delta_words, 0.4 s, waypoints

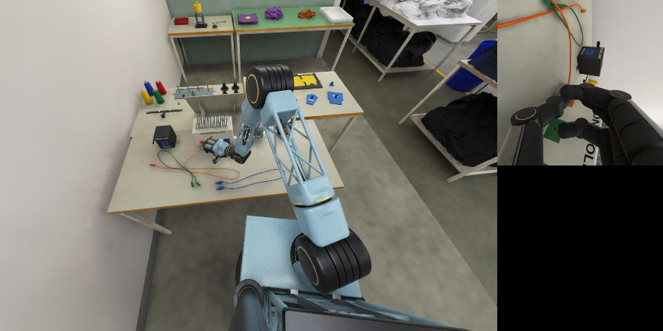R -269 827 669, -83 30 46, -28 -95 11, 19, tips 0 -30 177, 30 -18 147, 0 12 178, -30 -22 139. Base. Camera 931, 0 85 53, 100 0 0

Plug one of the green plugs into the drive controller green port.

R right 1 up 23 near 34 tipnear 5 cw 26 tipright 11 close 1t500500499i500500500m500500500r500500500 B500500500
